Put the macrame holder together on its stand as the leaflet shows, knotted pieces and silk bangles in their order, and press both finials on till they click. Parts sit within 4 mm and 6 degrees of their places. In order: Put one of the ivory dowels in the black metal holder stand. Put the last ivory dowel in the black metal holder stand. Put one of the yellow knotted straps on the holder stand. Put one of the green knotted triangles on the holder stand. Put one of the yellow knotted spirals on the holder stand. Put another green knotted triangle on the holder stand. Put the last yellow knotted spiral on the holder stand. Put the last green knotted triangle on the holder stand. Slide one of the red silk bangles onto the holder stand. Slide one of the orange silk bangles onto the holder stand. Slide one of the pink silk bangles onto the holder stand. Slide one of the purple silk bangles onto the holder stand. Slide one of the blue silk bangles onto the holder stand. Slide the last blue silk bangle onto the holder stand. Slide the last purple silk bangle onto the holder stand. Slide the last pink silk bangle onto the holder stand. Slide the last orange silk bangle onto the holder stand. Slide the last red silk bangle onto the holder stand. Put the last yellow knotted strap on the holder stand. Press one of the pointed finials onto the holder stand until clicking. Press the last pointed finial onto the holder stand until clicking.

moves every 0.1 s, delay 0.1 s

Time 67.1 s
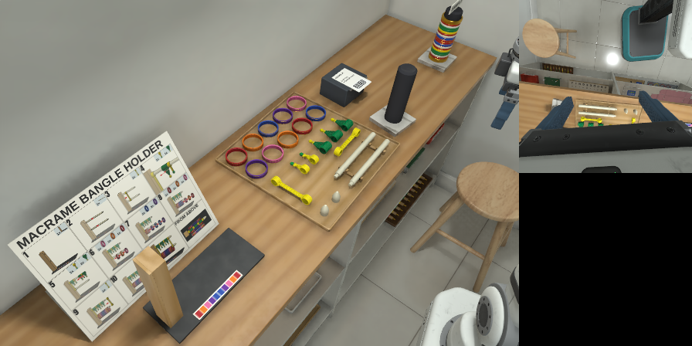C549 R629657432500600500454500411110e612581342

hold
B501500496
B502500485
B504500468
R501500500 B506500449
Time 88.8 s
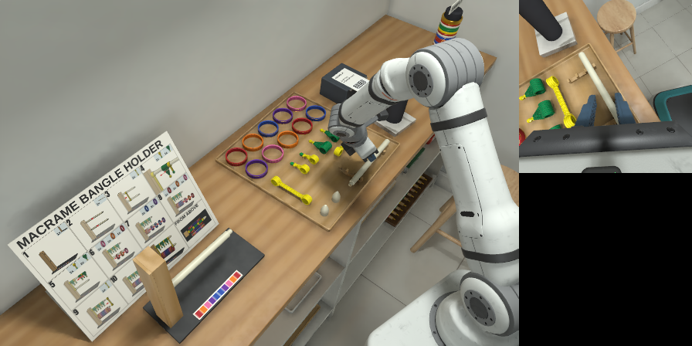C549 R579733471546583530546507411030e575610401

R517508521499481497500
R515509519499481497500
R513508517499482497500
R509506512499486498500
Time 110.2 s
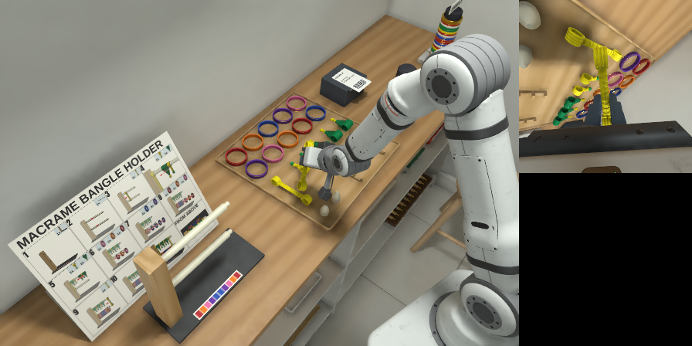C549 R530723454466571561408462493013e574598383

R477489475515490502500
R477489475516490502500
R476489475516491501500
R477490474515491501500
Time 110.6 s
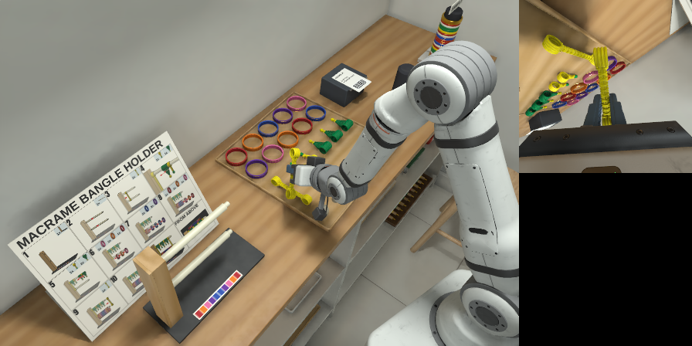C549 R519718442454554571412465469013e568598379

R477489473515491502500
R477489473516491502500
R477490473516491502500
R477490472516491501500
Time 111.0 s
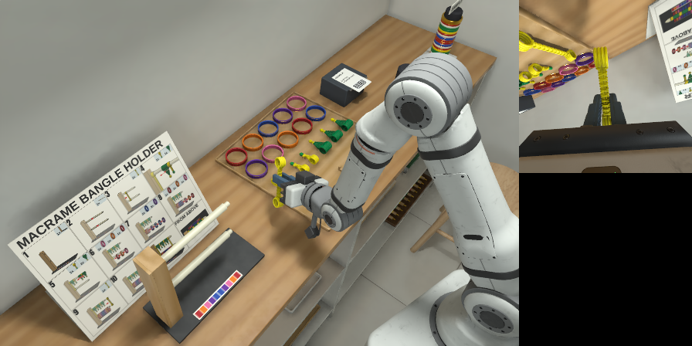C549 R509713431444536574417473451013e559600375

R478489472516491501500
R478489471516491502500
R478491471516491502500
R478491471515491502500
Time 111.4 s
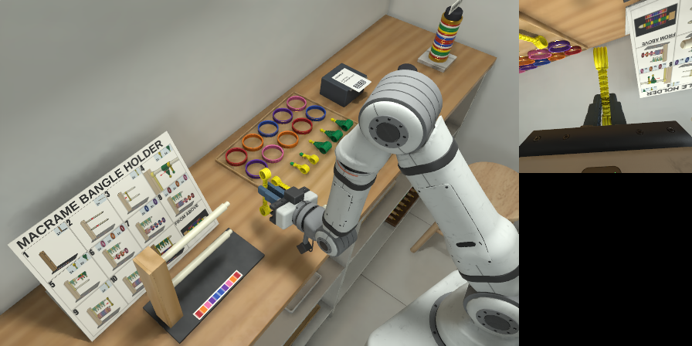C549 R499709419434518573425484436013e550605371

R478492471515491502500
R482493475513493502500
R486495482510495501500
R492497490506497501500
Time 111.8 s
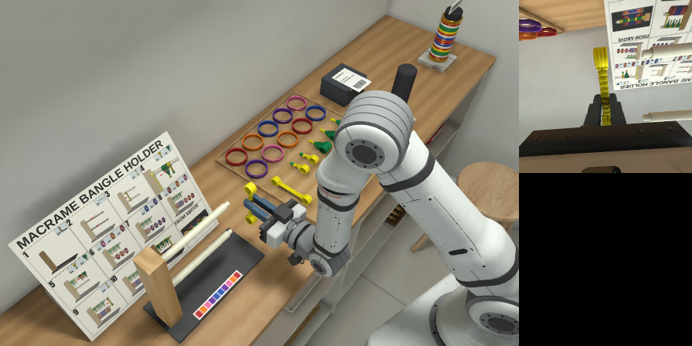C549 R491706408426503567433497426013e540611367

hold
R500500499
hold
hold
R498500500
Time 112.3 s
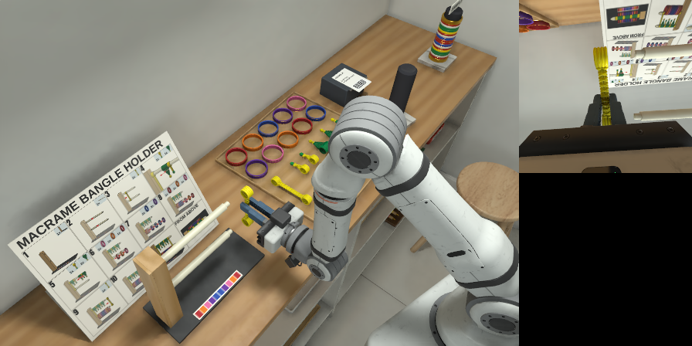C549 R490705406425500566434499425013e538612366

R493499499
R488499496501500499500
R485499491
R484499488
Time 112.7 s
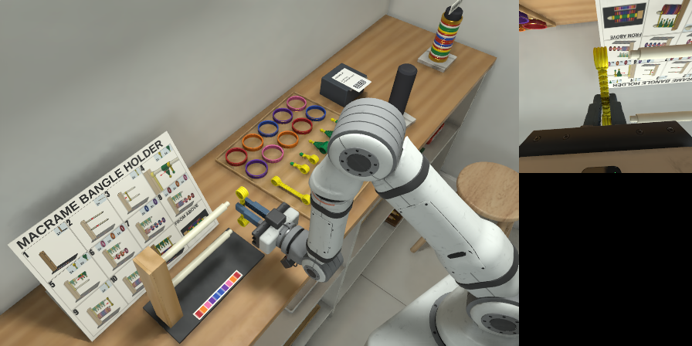C549 R486705405425500566434500425013e538612365

R487499487
R489500488
R491500489
R492500491
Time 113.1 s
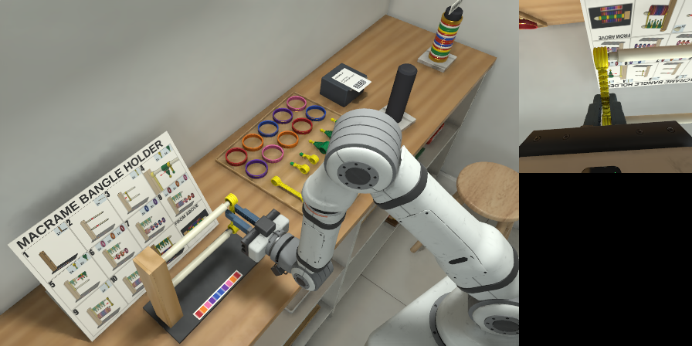C549 R481705400425500566434500425013e536612359

R493499491
R495499494
hold
hold
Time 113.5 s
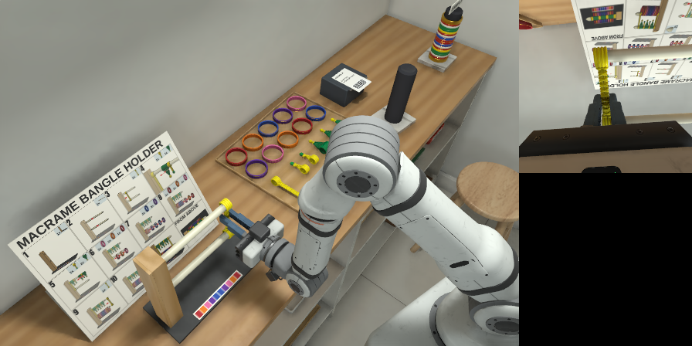C549 R478705397425500566434500425013e534612356

R499500499
R495500494
R489500487
R481499478
R474499469
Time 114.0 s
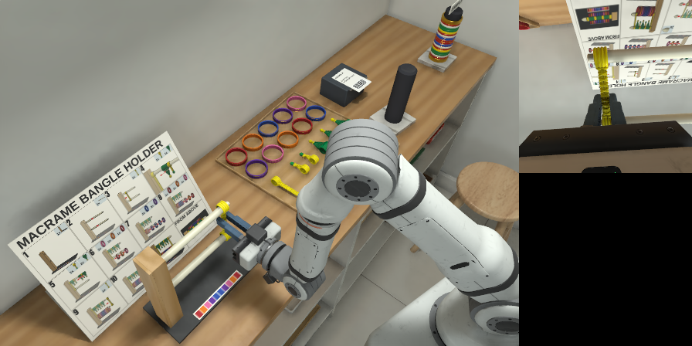C549 R476705395425500566434500425013e534613353

R469499463
R467499461
R468499462
R470499465
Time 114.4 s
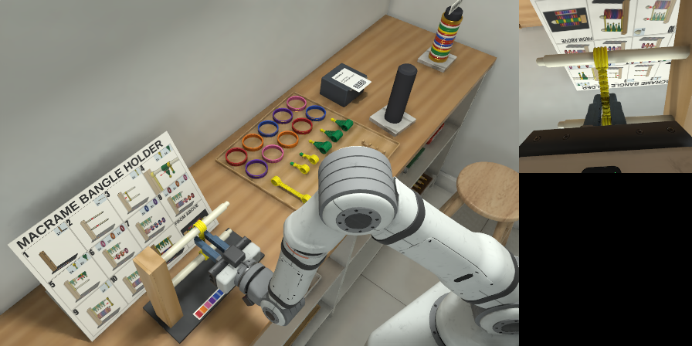C549 R463705380425500566434500425013e530614341

R477499473
R484499481500500501500
R492499490
R496500496
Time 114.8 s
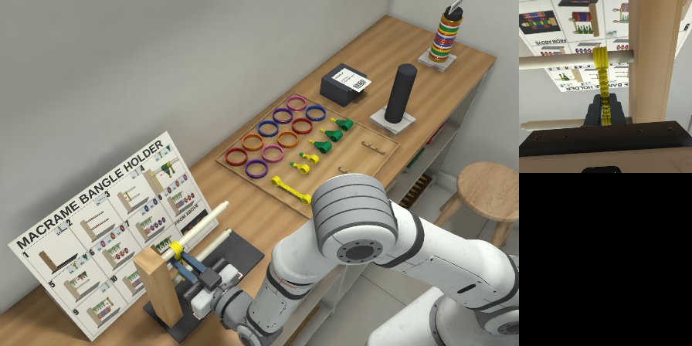C549 R453704369425500566434500425013e528617332

hold
R500500500
hold
hold
R500499500500500500514
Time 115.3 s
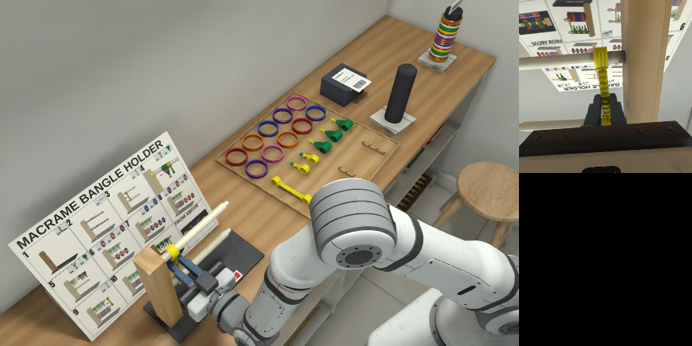C549 R452704368425499566434500425013e528617331

R500499500500500500507
hold
hold
hold
